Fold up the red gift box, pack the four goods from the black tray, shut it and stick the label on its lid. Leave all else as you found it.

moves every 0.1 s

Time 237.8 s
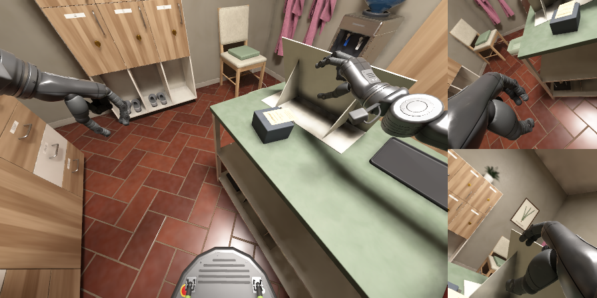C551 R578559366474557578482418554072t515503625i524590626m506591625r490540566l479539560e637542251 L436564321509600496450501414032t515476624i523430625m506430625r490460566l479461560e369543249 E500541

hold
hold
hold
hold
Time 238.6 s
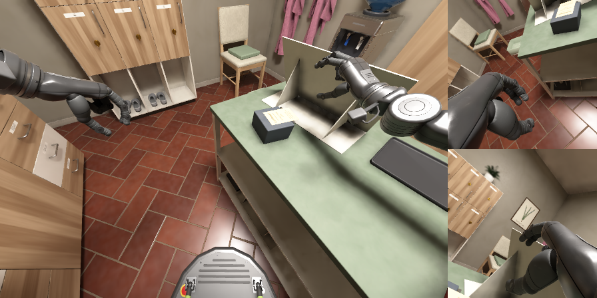C551 R578559367474558578482418555072t515503625i524590626m506591625r490540566l479539560e637542251 L436565321509599495450500414032t515476624i523430625m506430625r490460566l479461560e369543249 E500541

E479493
E450482
E422472
E411467
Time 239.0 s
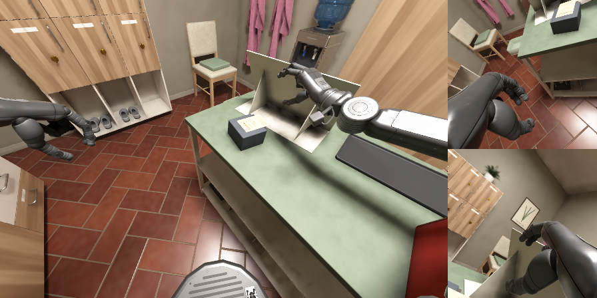C547 R548560378459558570471418550072t515503625i524590626m506591625r490540566l479539560e630543277 L419566305510599497469500405032t515476624i523430625m506430625r490460566l479461560e369544220 E488537

E423472
E451482
hold
hold
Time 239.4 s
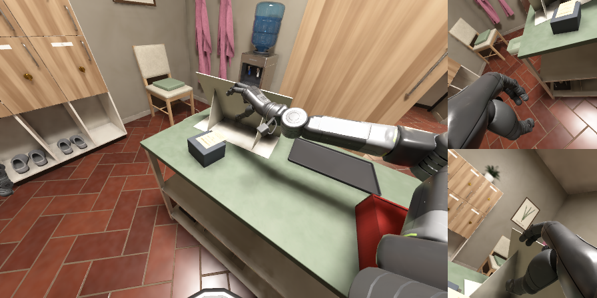C541 R517562384445558560461418542072t515503625i524590626m506591625r490540566l479539560e618544302 L406567285510599499489500401032t515476624i523430625m506430625r490460566l479461560e374546191 E476532

hold
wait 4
Rt500497500i499504500m500492498
Rt500493500i496508500m499470486
Rt500488499i494513499m499458468
